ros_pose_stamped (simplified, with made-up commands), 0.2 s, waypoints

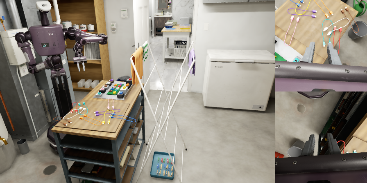R 370 49 176, 0 0 -100, 0 100 0, 29. L 481 251 298, 65 0 -76, 0 -100 0, 29. Base. Camera 2183 218 848, -86 27 -43, 32 95 -4
right_pose: {position: {x: 0.3699, y: 0.0491, z: 0.1764}, orientation: {x: 0.000, y: -1.000, z: -0.002, w: 0.000}}
right_gripper: {position: 0.0291}
left_pose: {position: {x: 0.4810, y: 0.2507, z: 0.2975}, orientation: {x: 0.939, y: 0.000, z: 0.344, w: 0.001}}
left_gripper: {position: 0.0291}
base: {forward: 0.0000, left: 0.0000, turn_left: 0.000}

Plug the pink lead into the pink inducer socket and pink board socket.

right_pose: {position: {x: 0.3711, y: 0.0491, z: 0.1759}, orientation: {x: 0.000, y: -1.000, z: -0.002, w: 0.001}}
left_pose: {position: {x: 0.4823, y: 0.2509, z: 0.2968}, orientation: {x: 0.939, y: 0.000, z: 0.343, w: 0.001}}
base: {forward: 0.0391, left: -0.0263, turn_left: 0.117}
